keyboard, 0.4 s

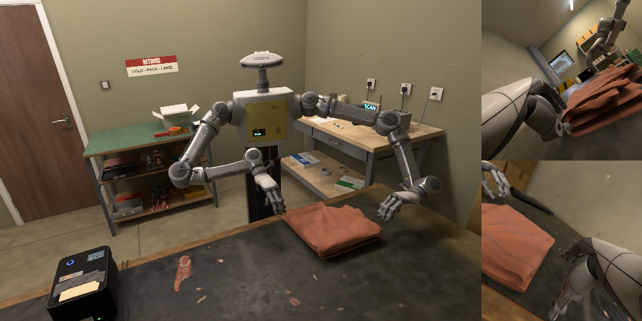R 96 663 945, 11 96 -25, 37 -27 -89, 104, tips 9 -10 133, 25 113 135, 7 113 136, -11 113 132. L 527 698 872, -60 74 -30, 67 67 33, 29, tips 15 -28 134, 25 -74 136, 7 -73 135, -11 -74 132. Base. Camera 768, -3 42 91, 100 8 0

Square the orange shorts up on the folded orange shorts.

R> d4 f1 w1 i1 q1 j1 x4 thumb 0 2 1 index 0 -5 2 middle 0 -2 0 ring 0 -4 -1 L> a1 r2 w2 i1 l2 z2 thumb 0 1 0 index 0 -1 0 middle 0 -1 0 ring 0 -1 0
